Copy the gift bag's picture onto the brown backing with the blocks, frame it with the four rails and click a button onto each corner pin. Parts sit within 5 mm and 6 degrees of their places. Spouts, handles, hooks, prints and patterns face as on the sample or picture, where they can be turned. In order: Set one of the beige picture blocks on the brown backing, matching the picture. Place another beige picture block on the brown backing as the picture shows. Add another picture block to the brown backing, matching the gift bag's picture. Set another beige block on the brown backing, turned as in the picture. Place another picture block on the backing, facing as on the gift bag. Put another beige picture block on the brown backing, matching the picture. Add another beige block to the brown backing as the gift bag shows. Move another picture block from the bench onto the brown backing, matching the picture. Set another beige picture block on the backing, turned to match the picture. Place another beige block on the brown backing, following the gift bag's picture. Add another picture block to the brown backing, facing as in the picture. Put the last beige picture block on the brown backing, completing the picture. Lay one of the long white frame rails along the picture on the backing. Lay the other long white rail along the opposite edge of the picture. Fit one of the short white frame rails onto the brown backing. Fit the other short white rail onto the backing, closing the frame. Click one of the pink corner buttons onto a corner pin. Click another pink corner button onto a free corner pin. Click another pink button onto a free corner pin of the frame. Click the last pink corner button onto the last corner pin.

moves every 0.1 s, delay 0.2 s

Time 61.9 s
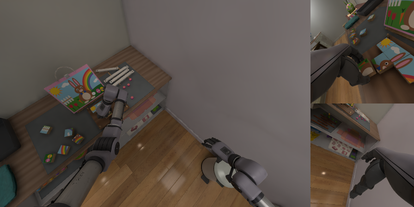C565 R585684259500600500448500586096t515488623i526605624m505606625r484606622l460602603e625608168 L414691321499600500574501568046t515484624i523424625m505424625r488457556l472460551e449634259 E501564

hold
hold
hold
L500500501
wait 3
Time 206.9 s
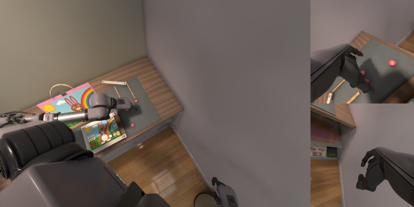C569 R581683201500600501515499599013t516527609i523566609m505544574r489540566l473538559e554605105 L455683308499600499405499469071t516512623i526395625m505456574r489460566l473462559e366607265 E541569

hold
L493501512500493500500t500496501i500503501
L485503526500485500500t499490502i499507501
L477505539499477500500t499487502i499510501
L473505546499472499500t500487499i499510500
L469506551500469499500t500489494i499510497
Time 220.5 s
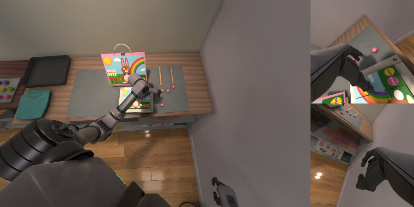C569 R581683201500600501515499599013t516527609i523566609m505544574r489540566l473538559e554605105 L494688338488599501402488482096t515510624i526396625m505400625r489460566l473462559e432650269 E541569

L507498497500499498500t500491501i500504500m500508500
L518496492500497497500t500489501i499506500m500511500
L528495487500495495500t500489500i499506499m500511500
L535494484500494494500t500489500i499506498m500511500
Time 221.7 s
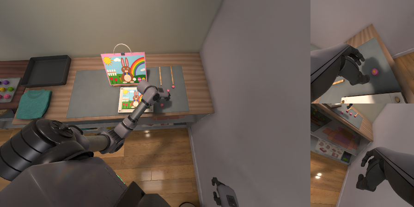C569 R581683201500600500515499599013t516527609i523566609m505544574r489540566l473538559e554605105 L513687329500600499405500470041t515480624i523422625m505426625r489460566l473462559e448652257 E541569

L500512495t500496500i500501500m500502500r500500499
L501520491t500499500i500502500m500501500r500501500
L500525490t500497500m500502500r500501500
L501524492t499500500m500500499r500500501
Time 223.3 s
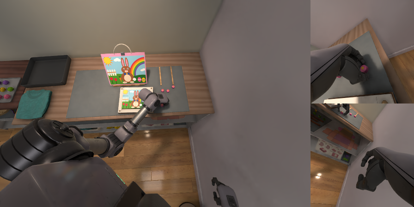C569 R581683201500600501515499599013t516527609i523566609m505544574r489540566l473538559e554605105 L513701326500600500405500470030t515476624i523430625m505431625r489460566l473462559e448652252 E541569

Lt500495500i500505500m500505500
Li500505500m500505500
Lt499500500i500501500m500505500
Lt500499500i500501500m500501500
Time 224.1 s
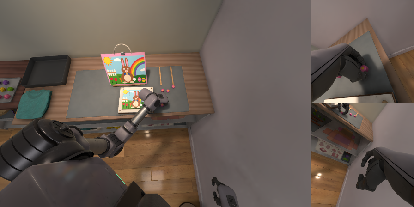C569 R581683201500600500515499599013t516527609i523566609m505544574r489540566l473538559e554605105 L513701326500600500405500470017t515470624i522437625m505438625r489460566l473462559e448652252 E541569

L500473500i500505499m500504499r500500497l500500498
L500465501500501500500t501492498l500500498
L497465506500503500500r500500497l500500498
L488472522500509500500t501490497i500506498m500504498r500499497l500499498
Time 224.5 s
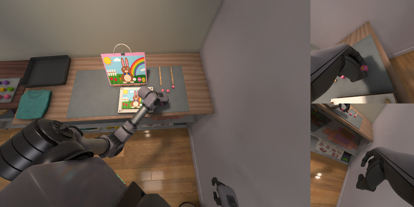C569 R581683201500600501515499599013t516527609i523566609m505544574r489540566l473538559e554605105 L513694326500600500404500470016t515469624i522437625m505439625r489460561l473462556e449652252 E541569

L479482538500516500500t501489497m500505498l500499498
L473490549500520500500r500499497l500499498
L472497552499522500500r500499498l500499498
L472503550499521500500
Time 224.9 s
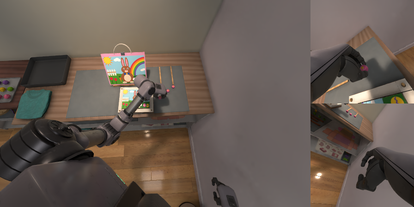C569 R581683201500600501515499599013t516527609i523566609m505544574r489540566l473538559e554605105 L509684334500600501401500483015t515468624i522437625m505439625r488459558l473461553e442651265 E541569

L474507546500519500500r500499499l500499499
L479510537500516500500
L485509527500511500500
L492505514500506500500
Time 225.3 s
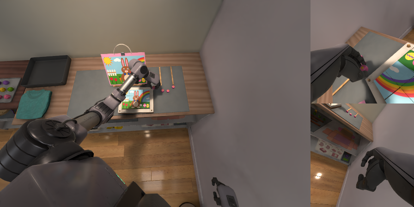C569 R581683201500600501515499599013t516527609i523566609m505544574r489540566l473538559e554605105 L496685356500600500401500515015t515468624i522437625m505439625r488457556l472460551e434641291 E541569

L498502503
L500501499
hold
L500502499
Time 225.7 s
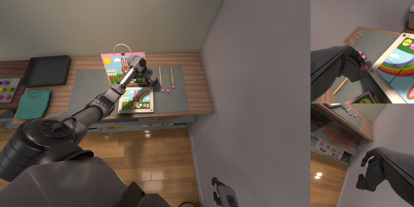C569 R581683201500600501515499599013t516527609i523566609m505544574r489540566l473538559e554605105 L493687361500600500403500523015t515468624i522437625m505439625r488457556l472460551e435637298 E541569

L498509496501500499500
L497515494502500498500
L497515495502499498500
L499511497
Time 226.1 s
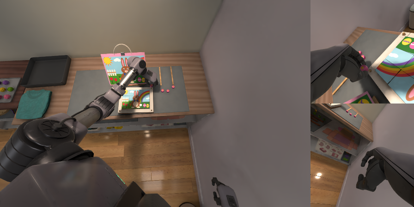C569 R581683201500600501515499599013t516527609i523566609m505544574r489540566l473538559e554605105 L492689360501600501403500523015t515468624i522437625m505439625r488457556l472460551e435638297 E541569

L500509499
L501507500
L500504500
hold
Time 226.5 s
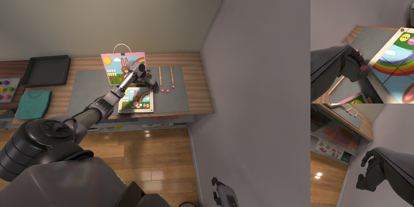C569 R581683201500600501515499599013t516527609i523566609m505544574r489540566l473538559e554605105 L492694359502600502403501522015t515468624i522437625m505439625r488457556l472460551e434639295 E541569

hold
Lt501491497
Lt500496499i500503499m500502499
Lt500501500i500499500m500499500
hold
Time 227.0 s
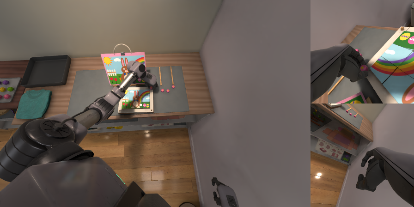C569 R581683201500600500515499599013t516527609i523566609m505544574r489540566l473538559e554605105 L492695359502600502403501522015t515468624i522437625m505439625r488457556l472460551e434639294 E541569

Lt500501500i500499500m500499500
hold
Lt500502500i500498500m500498500
L500499500t500505500i501494500m500493500r500501502l500501501
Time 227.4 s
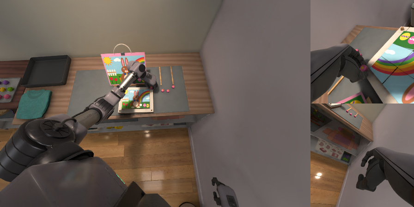C569 R581683201500600501515499599013t516527609i523566609m505544574r489540566l473538559e554605105 L492695359502600502403501522019t515470624i522435625m505437625r488457556l472460551e434639294 E541569

L500491500t500506500i501493500m500491500r500501505l500501504
L499483500t500505500i500496500m500494500r500501505l500501504
L494483502500500504500m500498500r500501506l500501505
L488490502500501508500r500501505l500501504
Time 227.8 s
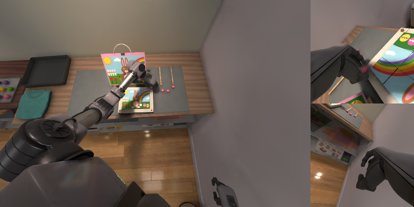C569 R581683201500600500515499599013t516527609i523566609m505544574r489540566l473538559e554605105 L492692359502600502403501522031t515475624i523429625m505429625r488458559l473461554e433639295 E541569

L489497502500501509500r500501504l500501503
L491503501500500507500l500501502
L496507500
L498508499
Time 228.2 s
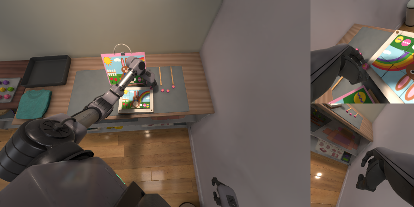C569 R581683201500600501515499599013t516527609i523566609m505544574r489540566l473538559e554605105 L488689360492600502403492523033t515477624i523429625m505429625r489460565l473462559e433638295 E541569

L499507499
L498508498
L498508498
hold
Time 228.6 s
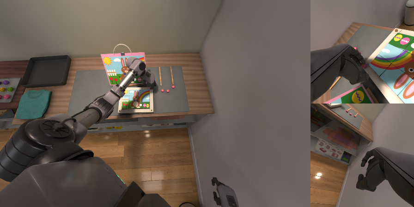C569 R581683201500600501515499599013t516527609i523566609m505544574r489540566l473538559e554605105 L487691360491600502403491523032t515477624i523430625m505430625r489460566l473463559e433639295 E541569

L497508498i500498501
hold
Lm500498502
L497509498i500497501m500497502
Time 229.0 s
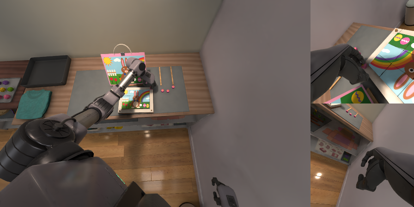C569 R581683201500600501515499599013t516527609i523566609m505544574r489540566l473538559e554605105 L487691359492600502403492523031t515477624i522431625m505431624r489460566l473463559e433639295 E541569

L497510497
L497512497
L497514496i500496502
L496515496m500495502
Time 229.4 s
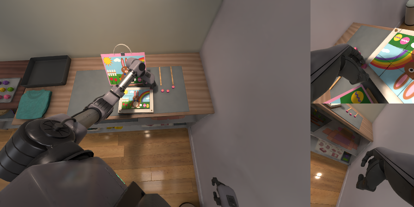C569 R581683201500600501515499599013t516527609i523566609m505544574r489540566l473538559e554605105 L487691359492600502403492523031t515477624i522431625m505431625r489460566l473463559e433639295 E541569

L499501499500500500500i500494502
L499501499i501493502m500494503
Lm500495502
Li500501499
